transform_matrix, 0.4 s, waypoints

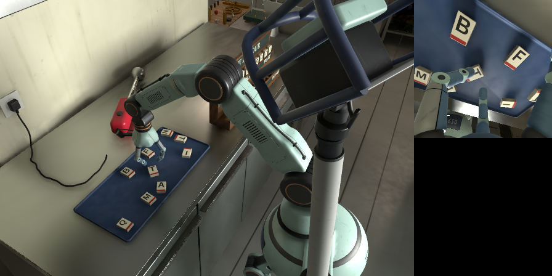R 531 -112 56, -1 0 -100, -29 -96 0, 99, tips 0 -26 146, 98 57 127, -29 17 147. Base. Camera 42 705 971, 23 -71 -66, -96 -29 -1
matrix: 0.956 -0.294 -0.012 0.531 -0.294 -0.956 -0.001 -0.112 -0.011 0.005 -1.000 0.056; gripper: 0.099; thumb: 0.000 -0.026 0.146; index: 0.098 0.057 0.127; middle: -0.029 0.017 0.147
base: 0.000 0.000 0.000

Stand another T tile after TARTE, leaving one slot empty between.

matrix: 0.958 -0.287 -0.002 0.533 -0.287 -0.958 -0.005 -0.111 -0.001 0.006 -1.000 0.020; thumb: 0.000 -0.027 0.146; index: 0.097 0.056 0.126
